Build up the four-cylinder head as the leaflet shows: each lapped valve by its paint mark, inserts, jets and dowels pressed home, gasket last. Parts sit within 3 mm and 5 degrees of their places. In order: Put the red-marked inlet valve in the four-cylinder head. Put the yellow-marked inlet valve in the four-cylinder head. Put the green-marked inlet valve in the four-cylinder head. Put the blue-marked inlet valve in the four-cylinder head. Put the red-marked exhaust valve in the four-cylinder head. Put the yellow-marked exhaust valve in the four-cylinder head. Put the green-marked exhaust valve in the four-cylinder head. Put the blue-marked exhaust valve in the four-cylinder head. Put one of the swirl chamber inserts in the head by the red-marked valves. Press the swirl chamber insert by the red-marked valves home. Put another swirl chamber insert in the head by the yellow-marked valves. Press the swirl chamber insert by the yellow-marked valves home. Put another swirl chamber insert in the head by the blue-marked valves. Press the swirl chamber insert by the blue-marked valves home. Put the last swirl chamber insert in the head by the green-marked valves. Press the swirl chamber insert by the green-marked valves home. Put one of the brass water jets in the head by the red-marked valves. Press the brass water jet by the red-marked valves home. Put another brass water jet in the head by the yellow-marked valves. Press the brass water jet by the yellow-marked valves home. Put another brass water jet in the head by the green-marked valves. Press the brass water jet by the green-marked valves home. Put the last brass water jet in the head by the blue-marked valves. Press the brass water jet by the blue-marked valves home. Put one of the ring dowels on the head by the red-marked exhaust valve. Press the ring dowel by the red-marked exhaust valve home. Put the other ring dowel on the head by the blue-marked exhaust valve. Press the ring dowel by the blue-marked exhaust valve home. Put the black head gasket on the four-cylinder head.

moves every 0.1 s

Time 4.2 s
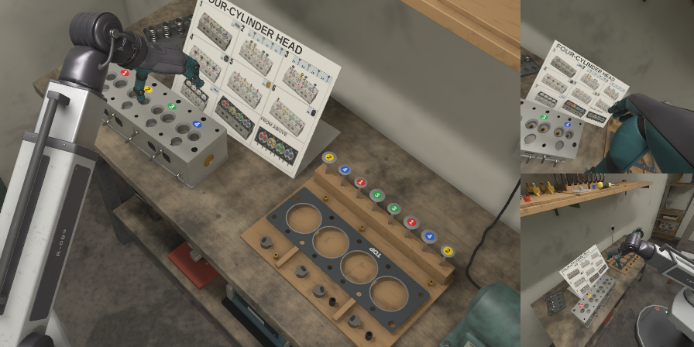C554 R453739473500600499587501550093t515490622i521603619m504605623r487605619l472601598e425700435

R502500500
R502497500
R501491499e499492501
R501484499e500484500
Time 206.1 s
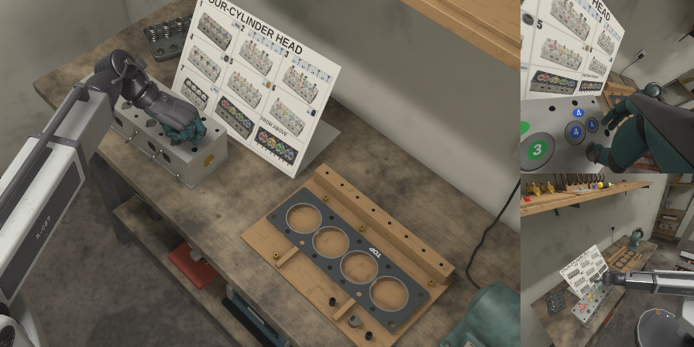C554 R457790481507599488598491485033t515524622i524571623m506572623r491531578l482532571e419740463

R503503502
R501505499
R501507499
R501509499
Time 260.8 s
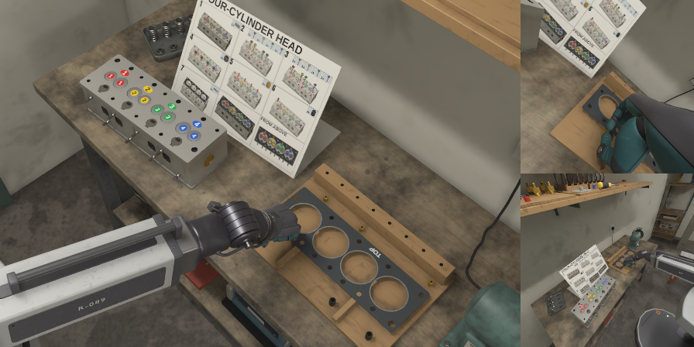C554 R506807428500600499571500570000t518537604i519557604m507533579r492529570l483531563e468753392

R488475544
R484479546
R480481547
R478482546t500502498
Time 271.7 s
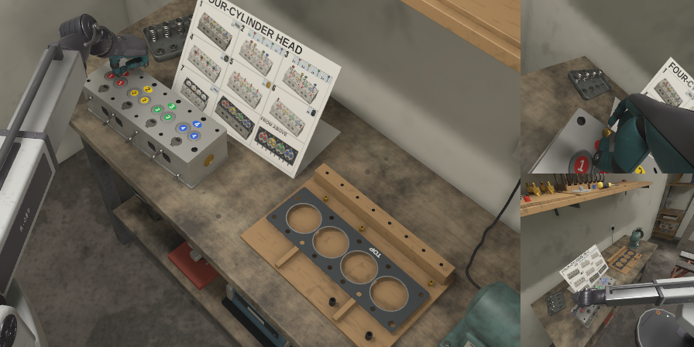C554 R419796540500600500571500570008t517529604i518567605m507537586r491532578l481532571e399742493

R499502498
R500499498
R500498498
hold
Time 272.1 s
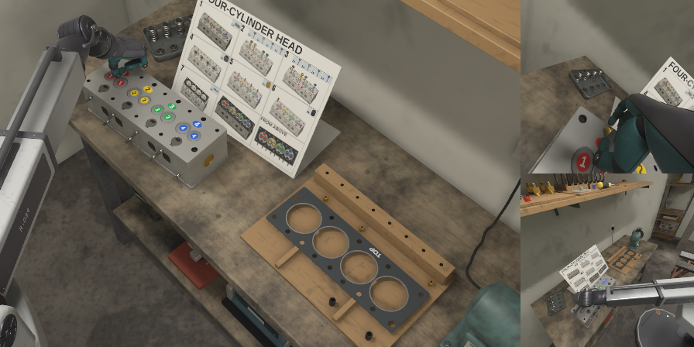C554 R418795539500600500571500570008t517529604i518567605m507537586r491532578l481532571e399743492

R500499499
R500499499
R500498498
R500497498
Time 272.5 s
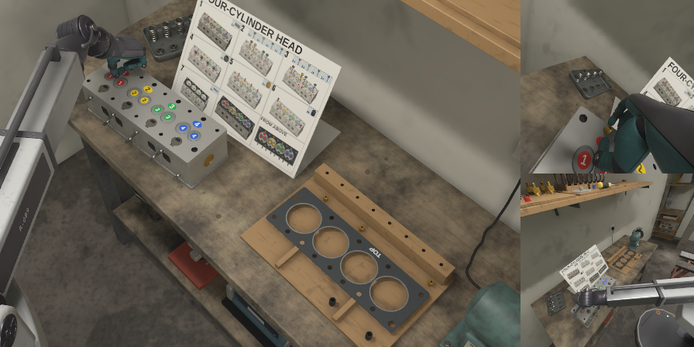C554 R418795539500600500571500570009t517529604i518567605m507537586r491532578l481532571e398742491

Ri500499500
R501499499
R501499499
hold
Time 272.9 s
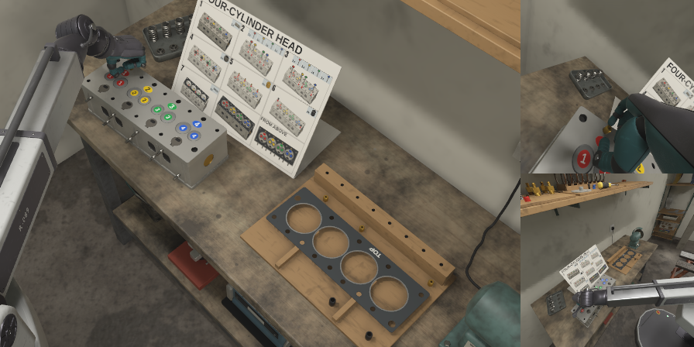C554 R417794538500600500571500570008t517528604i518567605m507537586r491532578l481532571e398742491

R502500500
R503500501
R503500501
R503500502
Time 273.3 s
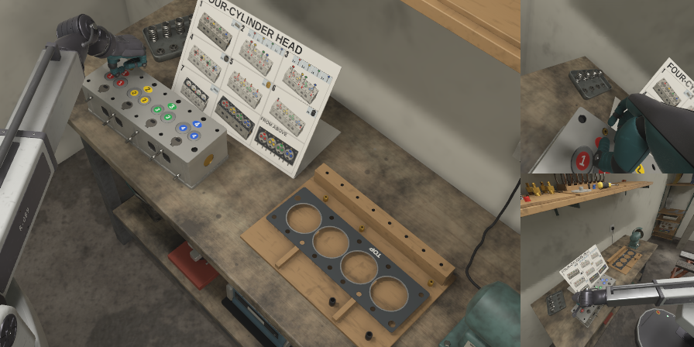C554 R418794539500600500571500570008t517528604i518567605m507537586r491532578l481532571e399742492

R503500502
hold
hold
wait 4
R501498498498500502500
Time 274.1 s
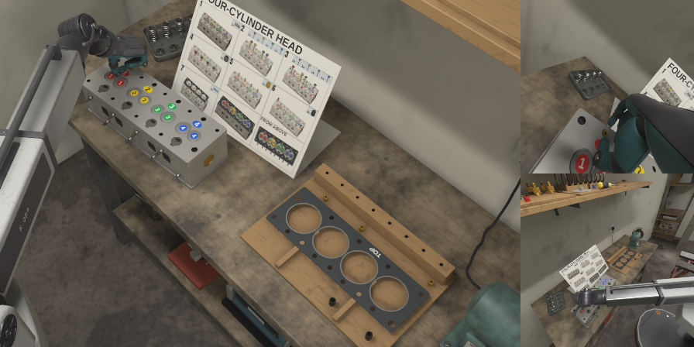C554 R418794539500600500571500570008t517528604i518567605m507537586r491532578l481532571e399742492

R500498497497500504500
R499498495495500505500
R498499494494500506500
R497499495494500507500
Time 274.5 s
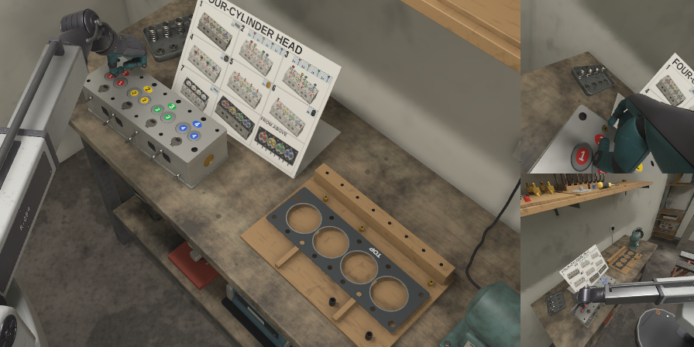C554 R417794537493600493571510570008t517528604i518567605m507537586r491532578l481532571e401739493

R498499495495500506500
R500500497497500504500
R501502498
R501506499
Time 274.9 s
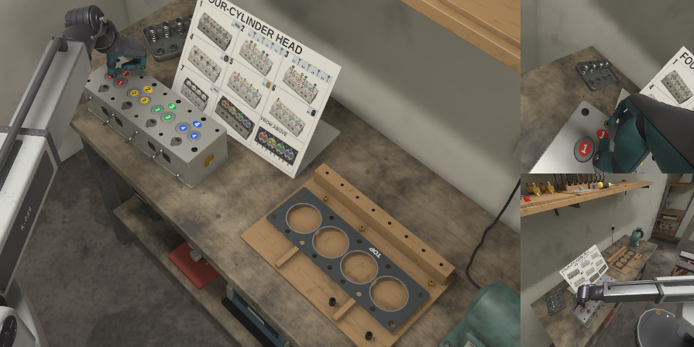C554 R416794536488599488570517569008t517528604i518567605m507537586r491532578l481532571e403738495

R501509500
R502510500
R501512499i499502502
R500512499i499504504
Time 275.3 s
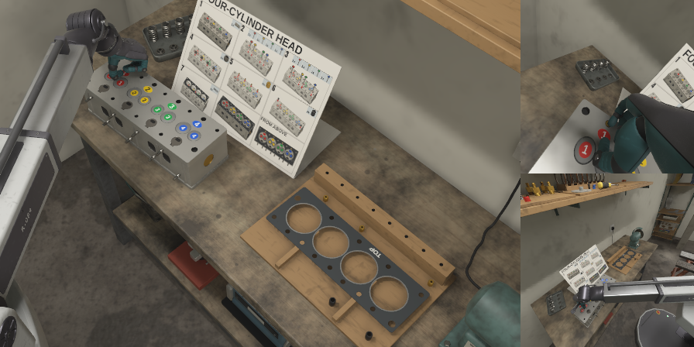C554 R417797536488599489570516569007t517528604i519563601m507537586r491532578l481532571e403740495

hold
Ri498507507
Ri498508508
Ri498509509
Ri497510509
R499508498t500502500i498505507
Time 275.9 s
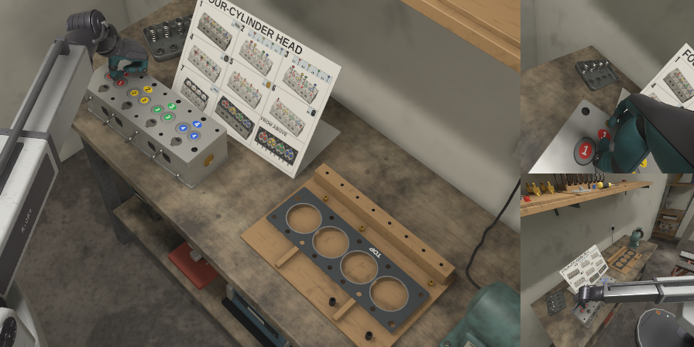C554 R417796536488599490570516569006t517529604i519563601m507537586r491532578l481532571e403741495

R499501498t500503499i499502504m500499500r500499499l501500499
R500492497t501504498i500500502m500498496r500499496l502500497
R504488495499501500500t500501500i499501502m500500501r500500499l501501500
R510486492499503500500i500501501r500500501
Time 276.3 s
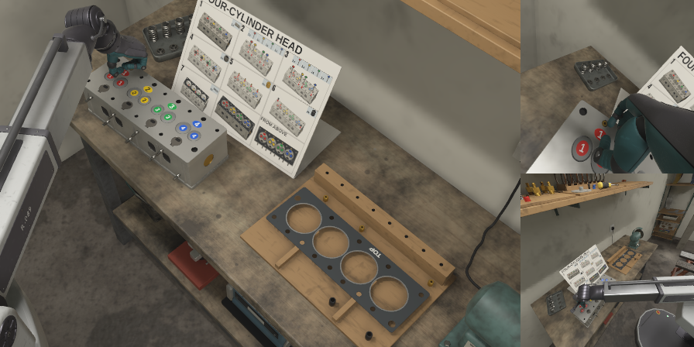C554 R417793535488599488571517568003t518532603i518564605m507536585r491531577l482532569e403738494

R522489485500506500500
R534493479500510500500
R542496474500513500500
R545497471500514500500
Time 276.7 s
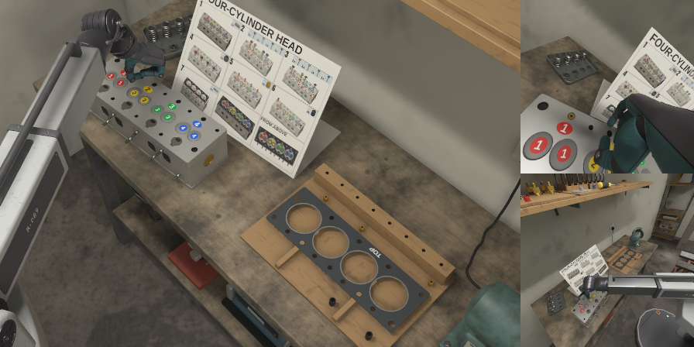C554 R429790527486599490579517558004t517531604i518565605m507536587r491531579l482533570e412735488

R546498470500515499500
R546499470500516499500
R547500470500517499500
R547501470500517499500
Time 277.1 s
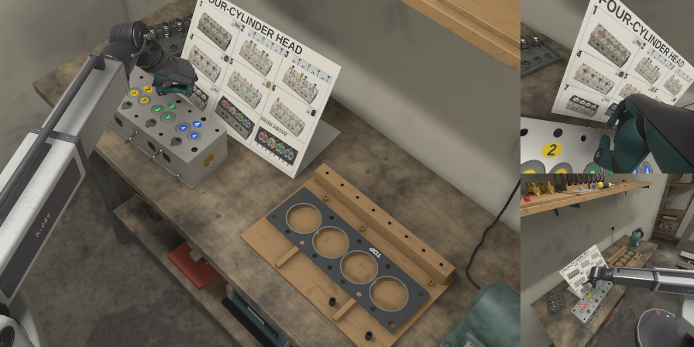C554 R451790513485599495592516535004t517531604i518565605m507536587r491531579l482533570e425735479

R547502470500517499500
R546503470500518499500
R546504470500518499500
R546504470499518499500
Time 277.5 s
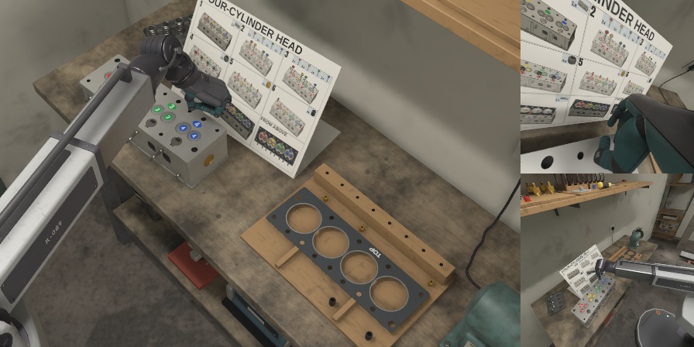C554 R468791502485599499598515513004t517531604i518565605m507536587r491531579l482533570e439736472

R546505470499518499500
R546506470500519499500
R545507470500519498500
R546508470499518498500
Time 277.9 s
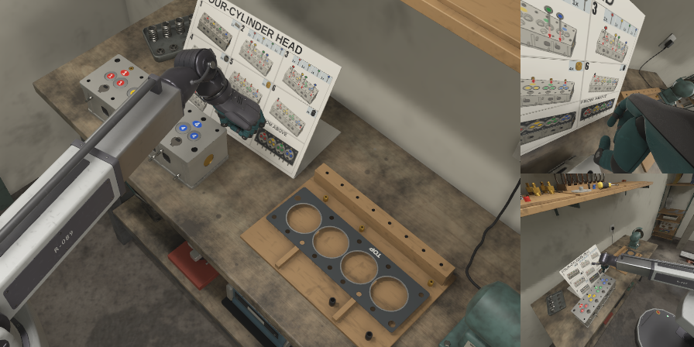C554 R490794487487599503598513482004t517531604i518565605m507536587r491531579l482533570e454738466

R545508471499517499500
R545509471499517499500
R545511471499518499500
R545512470499517499500
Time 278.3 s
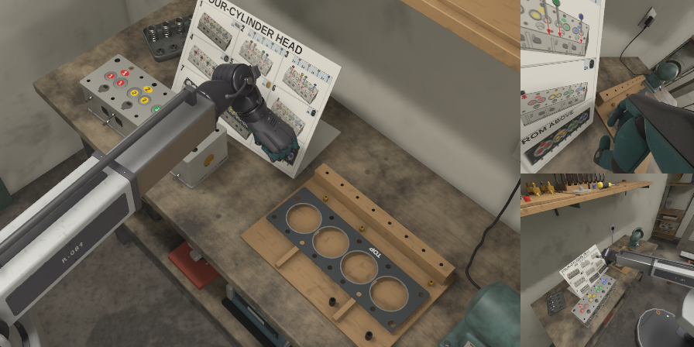C554 R509798475489599505590512457004t517531604i518565605m507536587r491531579l482533570e471742461

R544513471500516499500
R544515471500516499500
R543518472499515499500
R540521474499514499500
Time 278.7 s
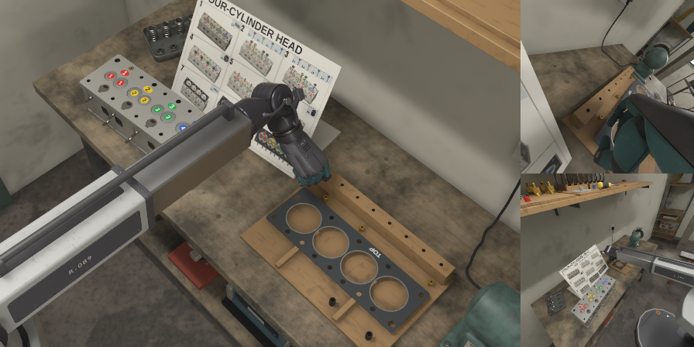C554 R525804464491599507579512440004t517531604i518565605m507536587r491531579l482533570e489748456

R532522479499511499500
R522519485500508499500
R512514491500505499500
R505509497500503500500
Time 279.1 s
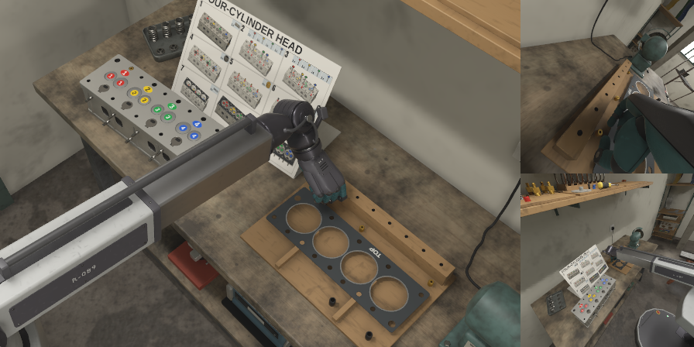C554 R536813458493599508571511430004t517531604i518565605m507536587r491531579l482533570e499755453

R502504499
hold
hold
hold
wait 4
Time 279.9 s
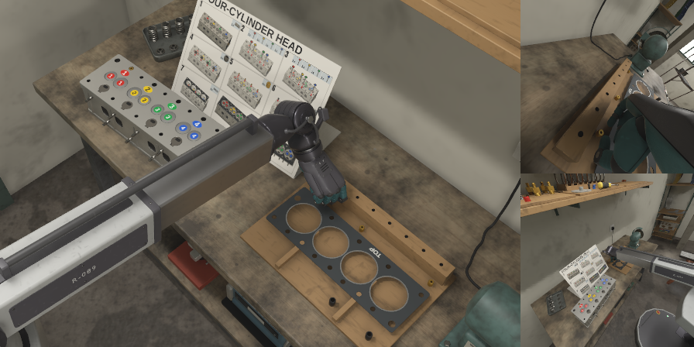C554 R536813457493599508570511430004t517531604i518565605m507536587r491531579l482533570e499756453

R502507500
R504514500
R503513499
R501509499
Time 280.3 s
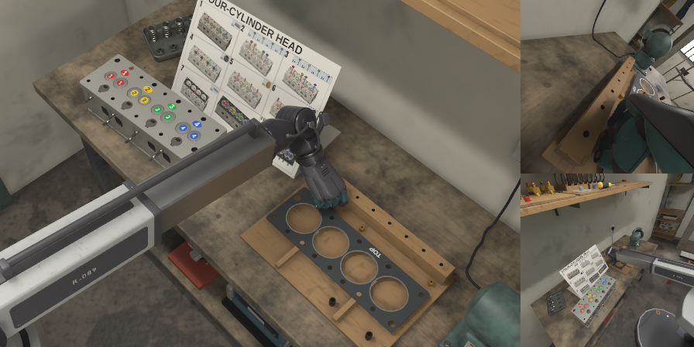C554 R537818458492599508570511430004t517531604i518565605m507536587r491531579l482533570e500760454

hold
hold
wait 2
Rt500502500i500498499
Rt500505500i500495499
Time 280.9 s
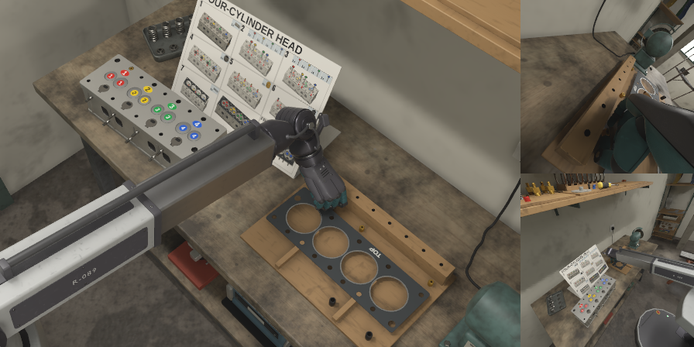C554 R536819458493599508570511430003t517532604i518564605m507536587r491531579l482533570e500760454

hold
Ri501495499
Ri501495499
Rt500501500i501495499
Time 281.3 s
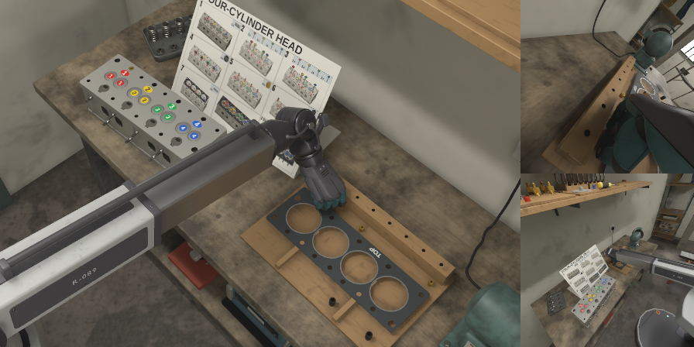C554 R536819458493599508570511430000t517536604i519558604m507536587r491531579l482533570e500760454

Rt500502500i501495499
Rt500500499i500499499m500500499r500500499
Rt500502497i500498498m500498496r500499496l501499498
Rl501499496
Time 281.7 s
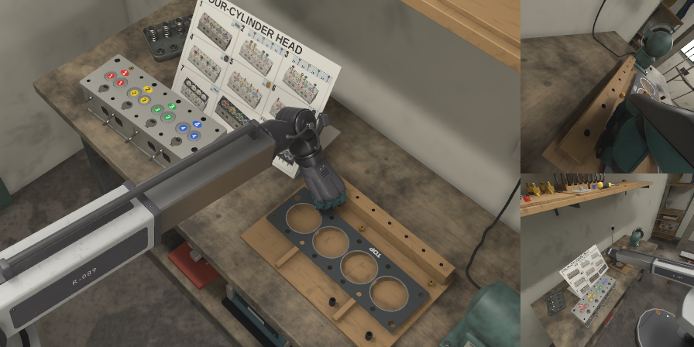C554 R536819458493599508570511430000t517536604i519556603m507536585r491531577l482532569e500760454

Rt501504498i501497499m500498496r500499496
Rm500498496r500499496l501499496
Rm500498496r500499496l501499496
Rt500503498i500496498m500499496r500499496
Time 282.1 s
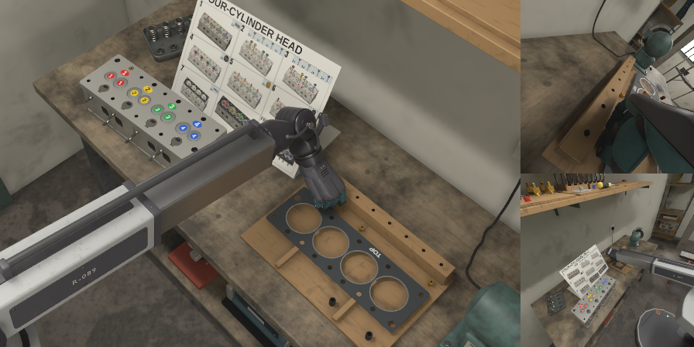C554 R536818458493599508570511430000t518537604i520556604m507533580r492530572l483531564e500760454

Rm500499496r500499496l501500497
R501500500
R500493501500499500500
R496485504500498500500m500500498r500500497
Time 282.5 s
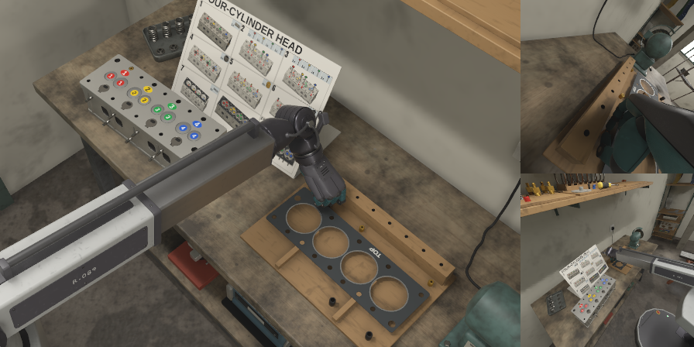C554 R536817458493599508571511430000t518537604i519556604m507533577r492529570l483531561e500759454

R487481514500495500500
R477480524500492500500
R468481531500489500500
R464482534500488500500
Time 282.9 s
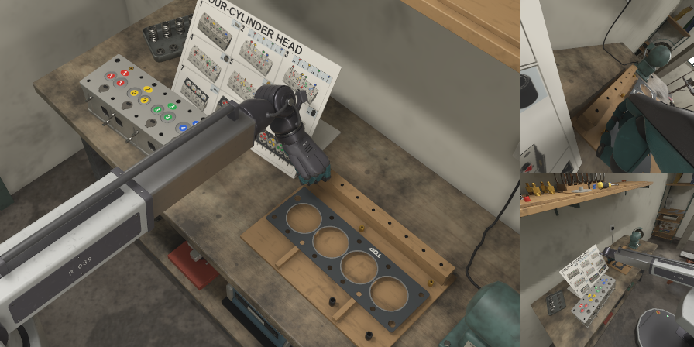C554 R525808469492599506579510440000t518537604i519556604m507533576r492529569l483531561e490752460

R462484535500486500500
R460485535500486500500
R459485534500485501500
R459486533500485501500
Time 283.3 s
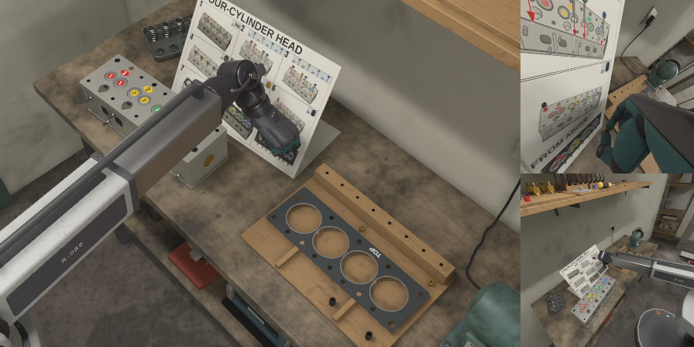C554 R508802484491600504590510459000t518537604i519556604m507533576r492529569l483531561e473746469

R459487532501485501500
R457488532501484500500
R456488531500484500500
R455489530500484501500
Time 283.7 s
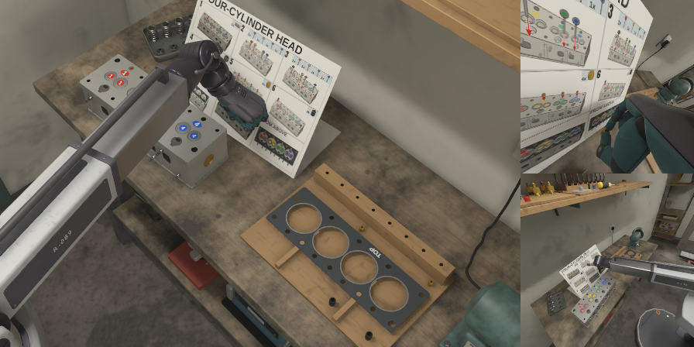C554 R488796498491600501598510481000t518537604i519556604m507533576r492529569l483531561e456742476

R455490529501485501500
R454490528501485501500
R454491527500485501500
R453492526500485500500
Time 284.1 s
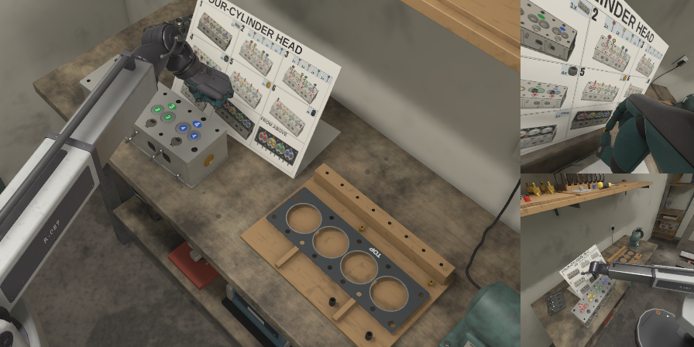C554 R468792510490599499599510503000t518537604i519556604m507533576r492529569l483531561e439738482

R452492525501485500500
R452493524501485501500
R451495523500486501500
R452497521500488501500
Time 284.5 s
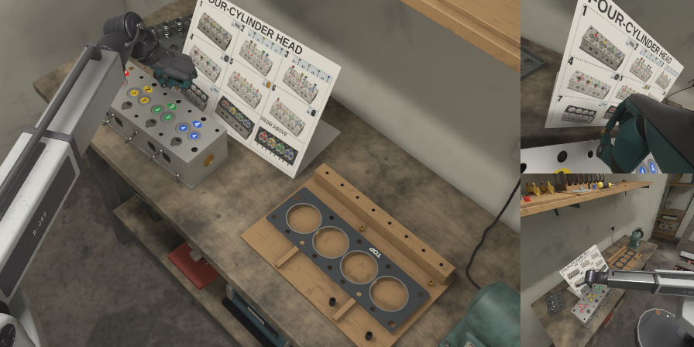C554 R447790521491600497597510524000t518537604i519556604m507533576r492529569l483531561e422736487

R459500517500490501500
R469502513501493501500
R482504508501495501500
R492504503
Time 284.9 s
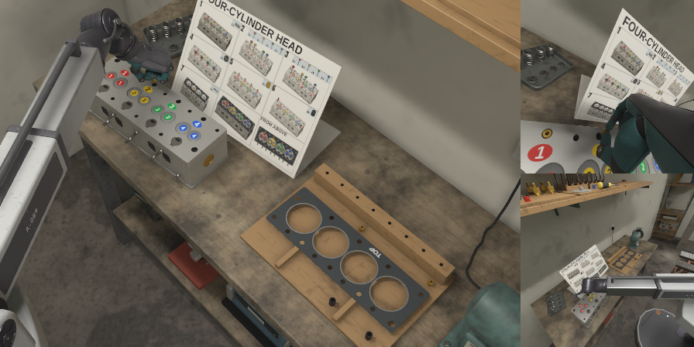C554 R435791526490599497594510534000t518537604i519556604m507533576r492529569l483531561e411736489

hold
hold
hold
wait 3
R501502499
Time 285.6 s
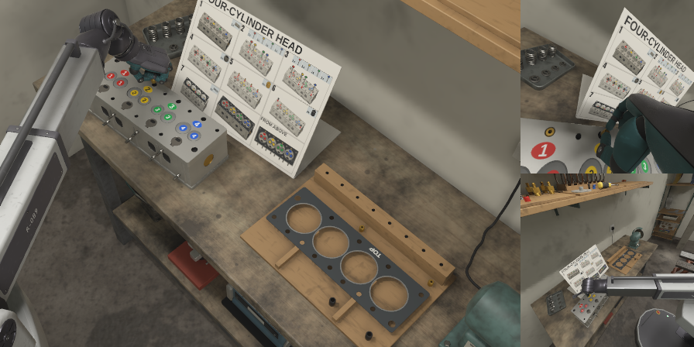C554 R434791526490599497594511534000t518537604i519556604m507533576r492529569l483531561e410737489

R501504499
R501505500
R501504500
R501503500
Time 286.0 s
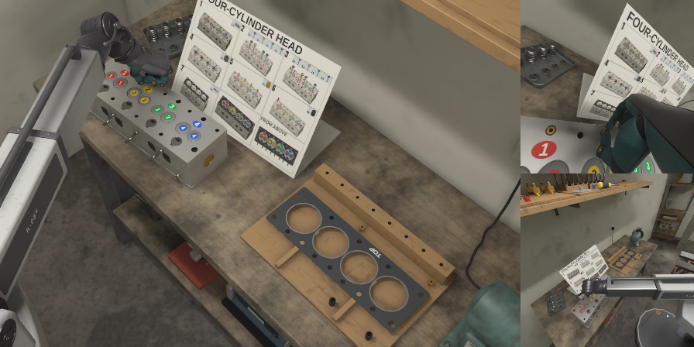C554 R434794526490599497594511534000t518537604i519556604m507533576r492529569l483531561e410739489

R502502499
R501503499
R501504500
hold
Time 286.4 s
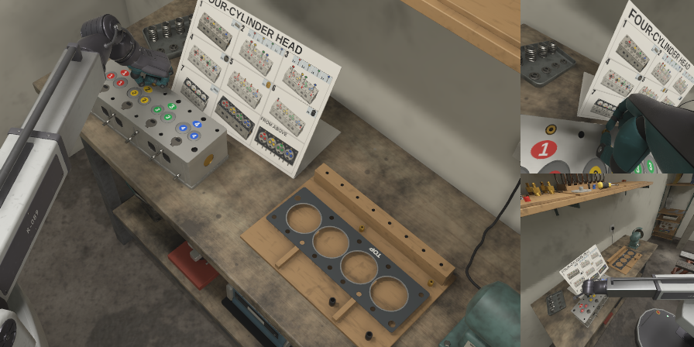C554 R434795526490599497594511534000t518537604i519556604m507533576r492529569l483531561e410740489

hold
hold
Rt499502499i500498499r500500499
Rt499500500i500501500r500500501
Rt500499500r499500500
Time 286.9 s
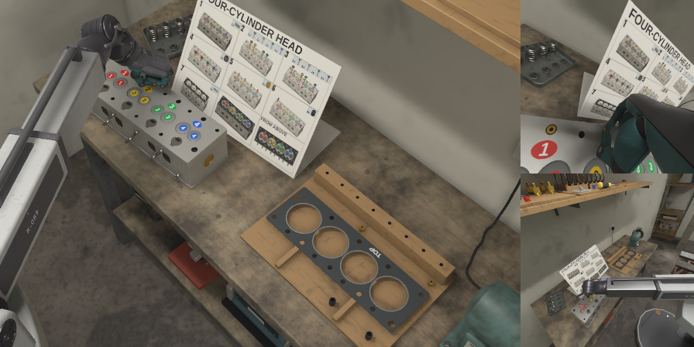C554 R434795526490599497594511534000t517537605i519557604m507533576r492529569l483531561e410740489

Rr500500499
Rt501497500i500504501m500501503r500500502l500500502
Rt500494500i499507501m500502507r500501503
Rt500495501m500502507r500502505l500500502
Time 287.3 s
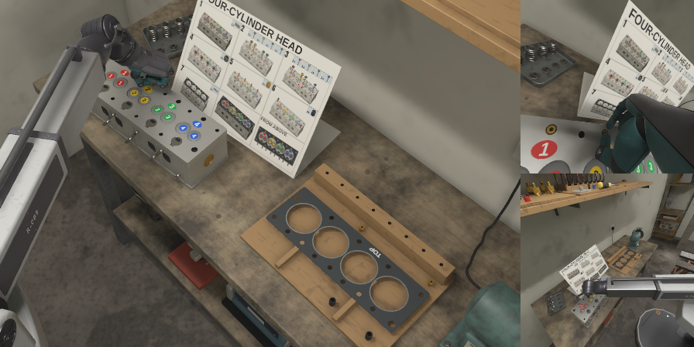C554 R434795526490599497594511534000t518535604i519559604m507533577r492529570l483531562e410740489

Rt500498500m499502507r499502505l500500505
Rm499501503r500501505l499502507
Rm500501503l499502507
R501497499m500501502l500502504
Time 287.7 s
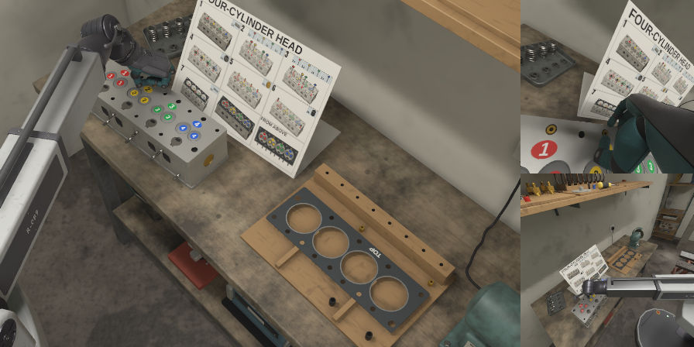C554 R434795526490599497594511534003t518531604i518564605m506535585r491531577l482531568e410740489

R500493498499500501500
R497492497499500503500l500500501
R493495495498500505500
R492500494498500505500
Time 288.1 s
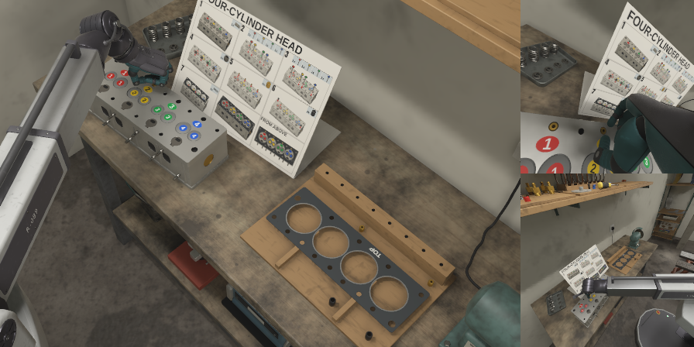C554 R432792524486599495593515533004t518532604i518564605m506536586r492531578l482532570e410737489

R496506497
R500510499
R501511500
R501510500
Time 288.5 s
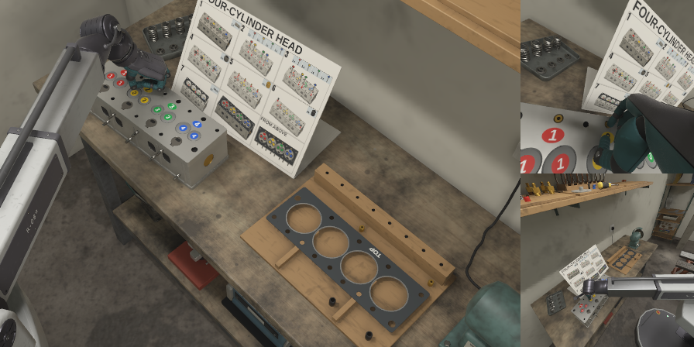C554 R431796524484599494593517533003t518532604i518563603m506536586r492531578l482532570e410739489

R501512499
R500513499i499502503
Ri499504505
Ri499505506
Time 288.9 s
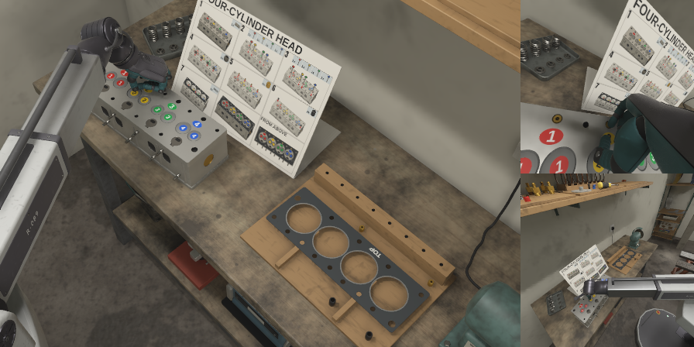C554 R432797524485599495593516533001t518532603i519561600m506536586r492531578l482532570e410741489

R499510499i498506507
Ri498506508
Ri497507509
Rt499499501i497508509
R498505499i497510510
R498497499t499499501i497512510
R500491497t500499500i497512509
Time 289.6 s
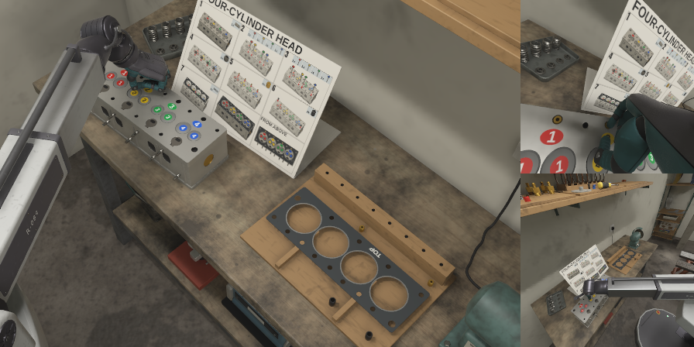C554 R431795524485599495593516533003t517531605i518562606m506536586r492531578l482532570e410739489

R505490495499501501500t501500500i498511506
R516490489500503500500i498508502
R527491481500505500500i500500498
R536493474500507500500i502494495
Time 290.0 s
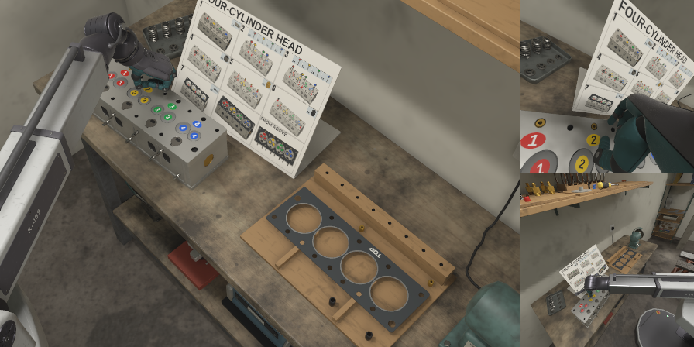C554 R437791519484599495594517529009t518531604i516573611m506536586r492531578l482532570e415736485

R541496471500509499500i502492495
R544498470500510498500i501494496
R545499470500511498500
R545499469500511498500
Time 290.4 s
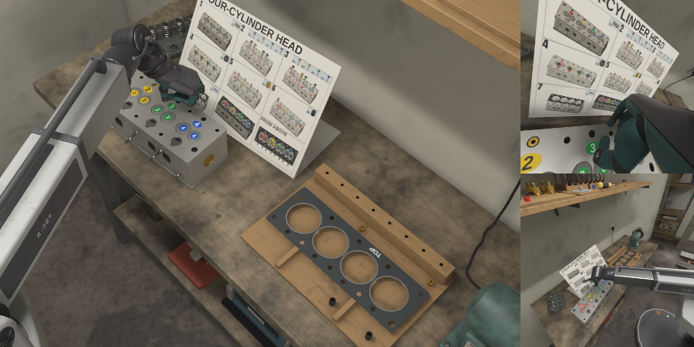C554 R455790507485599498598515516004t518531605i518565605m506536586r492531578l482532570e428735476

R545500469500511498500
R544501469500512498500
R544502469500512498500
R544503469500512498500
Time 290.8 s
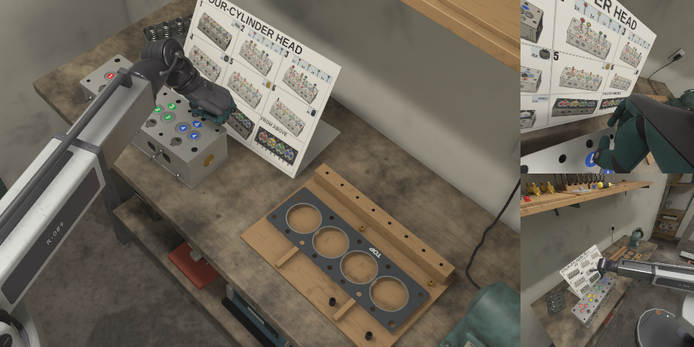C554 R474790494487599501599513499004t518531604i518565605m506536586r492531578l482532570e442736467

R544503469499512497500
R544503469499512497500
R544504470499513498500
R544505470499512498500
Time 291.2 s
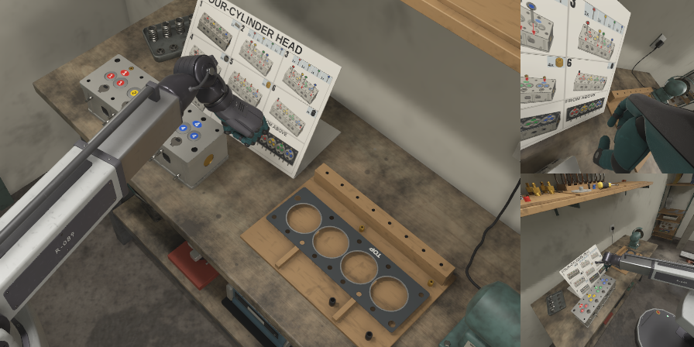C554 R492792481491600502598510480004t518531604i518565605m506536586r492531578l482532570e456738460

R544506470499512498500
R544506469499512498500
R543506470499513497500
R543507470499513497500
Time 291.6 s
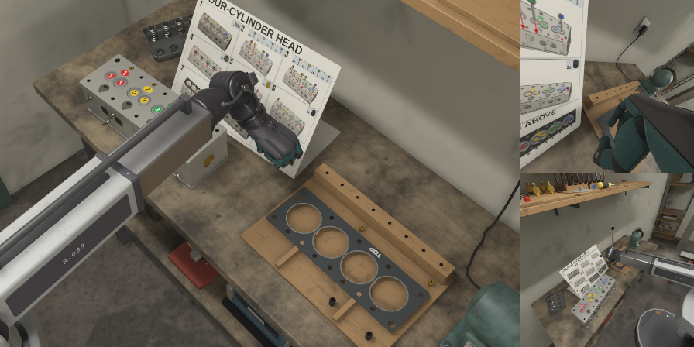C554 R509794469493600502593507465004t518531604i518565605m506536586r492531578l482532570e471740454

R544509470499512498500
R544510469499511498500
R543511469499511498500
R543512470499511498500
